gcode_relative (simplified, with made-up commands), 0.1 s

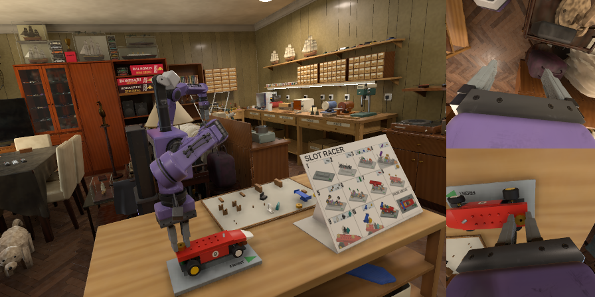R -78 -760 101, 0 -1 -100, -100 -8 0, 22. L 417 404 288, 0 0 -100, 0 100 0, 94. Base. Camera -164 -1340 492, 36 90 -24, 91 -39 -9

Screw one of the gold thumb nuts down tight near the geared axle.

T1 G91 G1 X0.0 Y0.0 Z0.0 A0.0 B0.0 C0.0 S17.7
